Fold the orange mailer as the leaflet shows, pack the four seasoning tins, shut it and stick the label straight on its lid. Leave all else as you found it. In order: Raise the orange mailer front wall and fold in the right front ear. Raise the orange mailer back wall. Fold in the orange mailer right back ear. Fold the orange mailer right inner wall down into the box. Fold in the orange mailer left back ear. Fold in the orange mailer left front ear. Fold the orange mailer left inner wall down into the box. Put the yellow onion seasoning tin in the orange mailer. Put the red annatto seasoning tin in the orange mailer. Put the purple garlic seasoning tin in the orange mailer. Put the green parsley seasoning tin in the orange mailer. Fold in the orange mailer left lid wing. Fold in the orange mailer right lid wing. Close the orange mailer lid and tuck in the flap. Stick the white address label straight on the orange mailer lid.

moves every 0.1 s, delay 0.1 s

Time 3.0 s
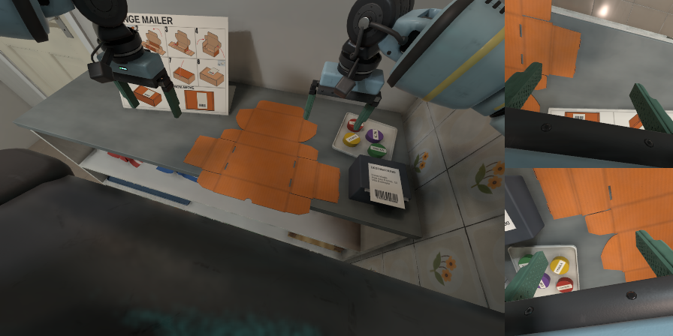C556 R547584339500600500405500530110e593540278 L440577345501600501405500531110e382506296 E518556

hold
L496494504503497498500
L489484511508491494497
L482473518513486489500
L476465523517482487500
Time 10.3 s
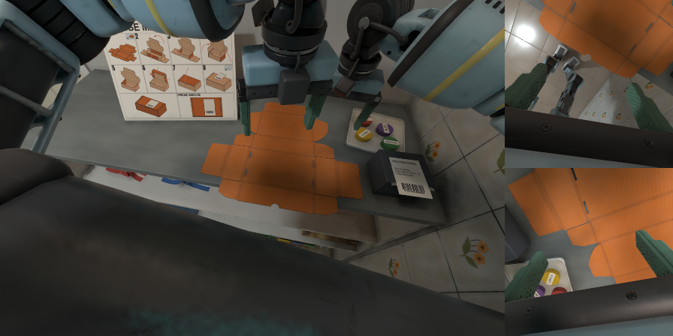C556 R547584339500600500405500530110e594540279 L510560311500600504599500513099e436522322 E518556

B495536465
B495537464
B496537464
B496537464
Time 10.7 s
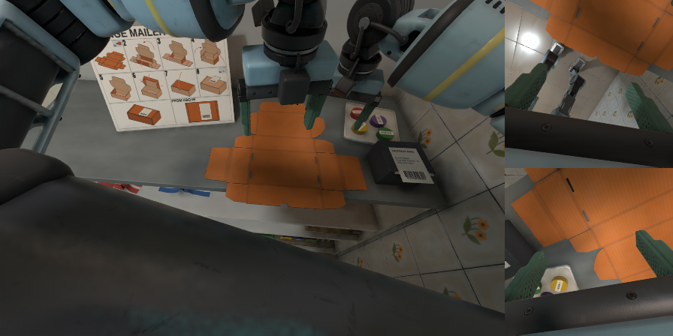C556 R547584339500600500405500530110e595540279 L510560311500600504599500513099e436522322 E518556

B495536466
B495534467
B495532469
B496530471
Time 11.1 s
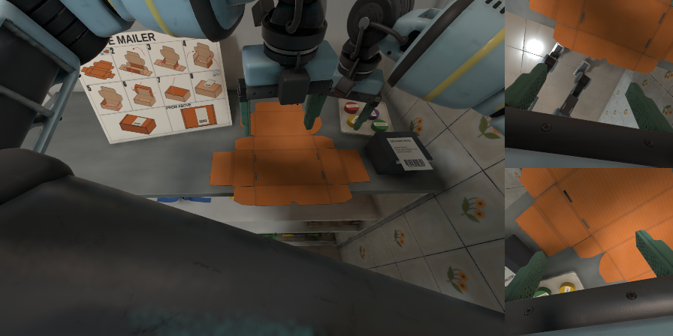C556 R547584339500600500405500530110e595540279 L510560311500600504599500513099e436522322 E518556

B496527474
B497523477
B497520481
B497516485
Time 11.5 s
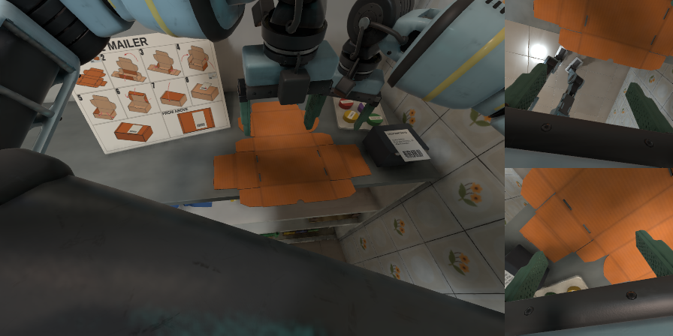C556 R547584339500600500405500530110e594540278 L510560311500600504599500513099e436522323 E518556

B498511489
B499506493
hold
hold
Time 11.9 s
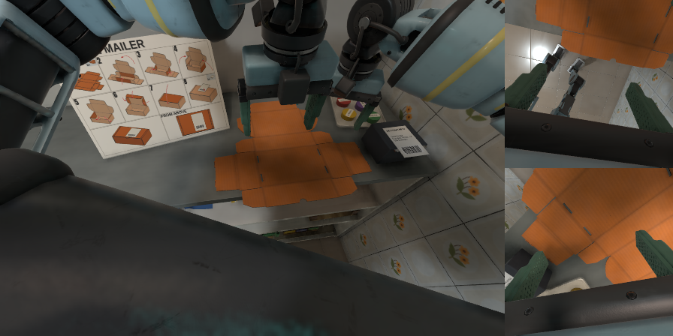C556 R547584339500600500405500530110e594540278 L510560311500600504599499513099e436522323 E518556

hold
hold
hold
E491496
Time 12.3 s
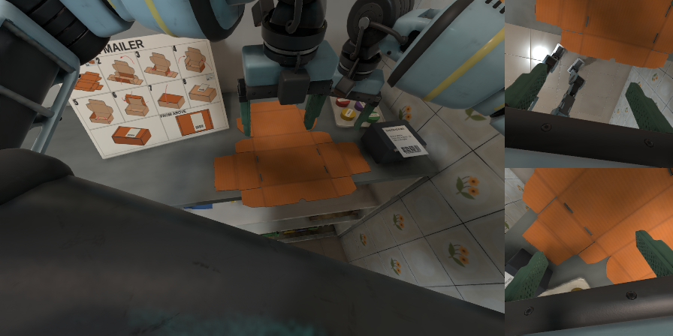C556 R547584339500600500405500530110e593540278 L510560311500600504599500513099e436522323 E518556

E471488
E450479
E445477
E460483
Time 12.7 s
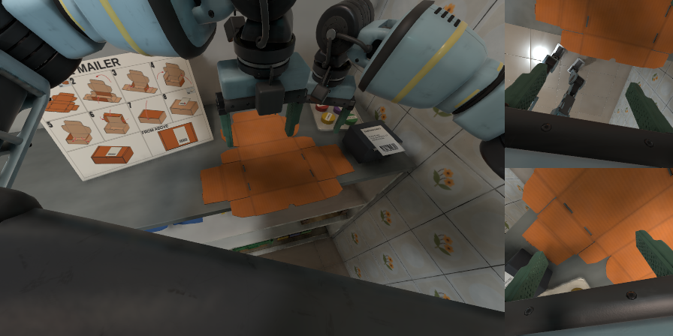C552 R529585344500600500401500514110e585541292 L496562311499600504596500529099e421523311 E508552

hold
hold
hold
hold
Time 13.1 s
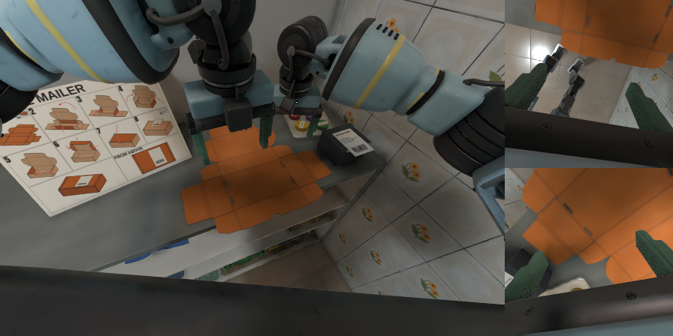C551 R520586346500600500400500507110e580541297 L491562310499600504593500536099e416524304 E504550

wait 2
R507495489495502503495
R516489478489503507485
R524484468484505510500e532499490
R528480460480506512493e539494486
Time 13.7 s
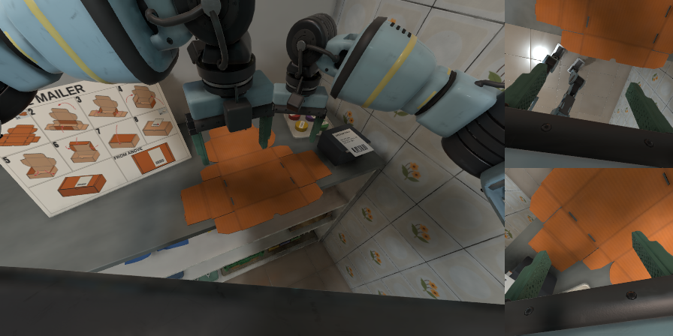C551 R524583341495600492401496510095e585542296 L491562310499600504593499536099e416524304 E504550

R528474456477507514500e543491481
R528470453476507516497e544497478
R527464453476508517500e542504476
R524462454475508518500e538509474
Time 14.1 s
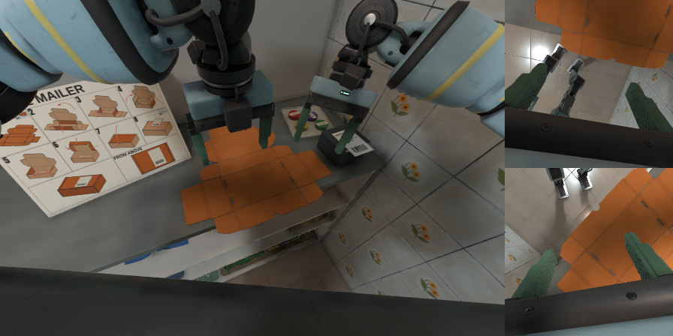C551 R535572322473589463405481523085e603540288 L491562310499600504593499536099e416524304 E504550

R518458459476509520500e534509474
R511455467477510522500e529509475
R497457484480513523500
R483457503484517523500
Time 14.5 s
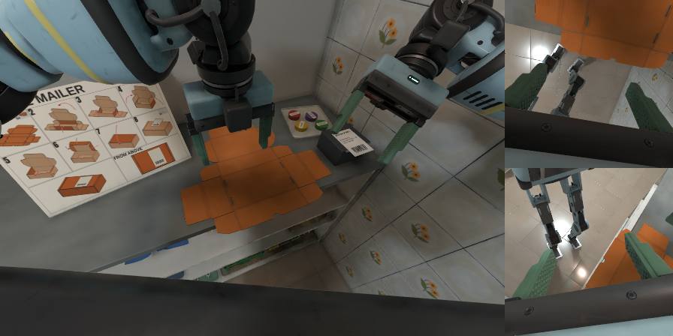C551 R543555305444560443417466545085e618544277 L491562310499600503593500536099e416524305 E504550

R469464521487519522500
R460468534490521521500
R455470541491522521500e489510510
R455471544492523520500
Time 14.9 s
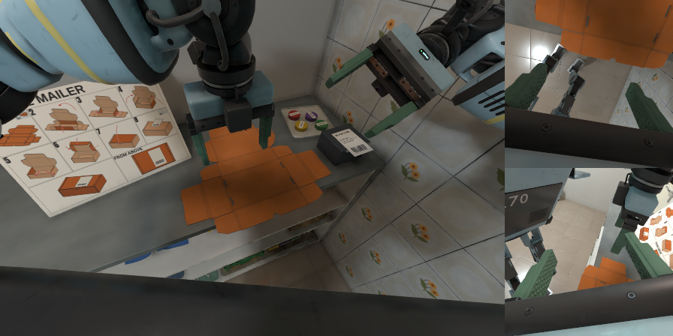C551 R531539312415527454447455572085e618548276 L491562310499600504593500536099e416524305 E504550

R458475546492524519500
R461477549490525519500
R468484550487525517500
R474492552483526514500
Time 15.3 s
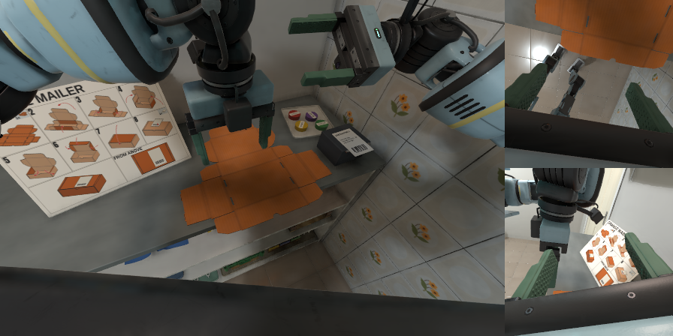C551 R511526335401493490494458590085e610555282 L491562310499600504593500536099e416524304 E504550

R482500552480525512500e490507506
R489506551479524510500
R493512551477524509500
R496515548476523508497
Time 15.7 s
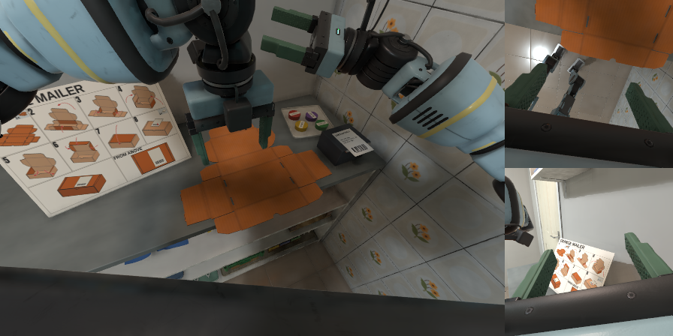C551 R504526354405480525528484594085e607556284 L491562310499600504593500536099e416524304 E504550

R499519543475522507500
R502521536474520507497
R506526527473518506500
R510530518472516505494
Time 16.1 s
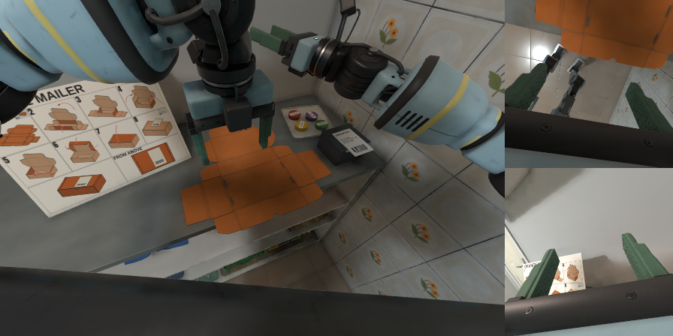C551 R504534373421486560556522580079e603551287 L491562310499600504593500536099e416524304 E504550

R514535508470514504500
R516538499469512504493e504461495
R519540490469511503500e505464492
R521543483468510503496
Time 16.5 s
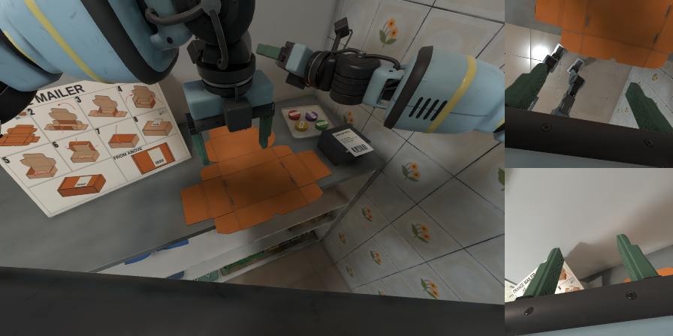C551 R509548377435512575567556549066e605535286 L491562310499600504593500536099e416524304 E504550

R522541478469510503500
R523543473469511502500
R525540468469512500500
R526539464469512499500e498467488 Le499500500
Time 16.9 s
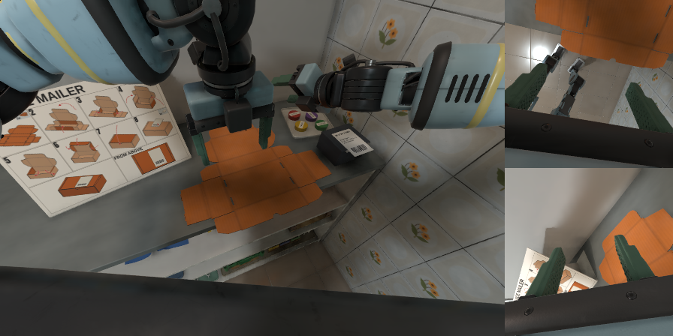C551 R519568367446545572568573506062e607521282 L491563310499600503593500536099e416524305 E504550

R527539459470513499500e508489489
R527539456471513498497e517510491
R526537456471513497500e515511492
R524534458473512497500
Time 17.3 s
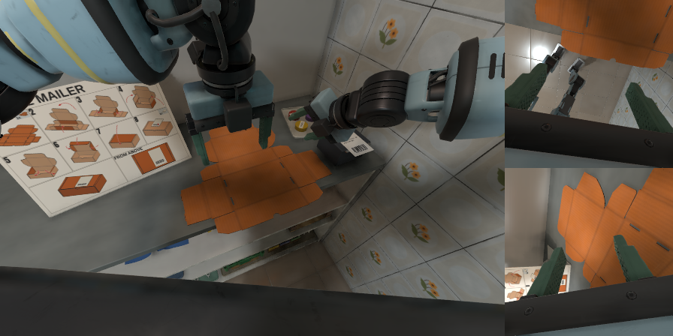C551 R531585350460574554566564460059e611515277 L491562310499600504593500536099e416524305 E504550

R519527465478509498500
R514519474484507499500
R508511486491504499500
hold
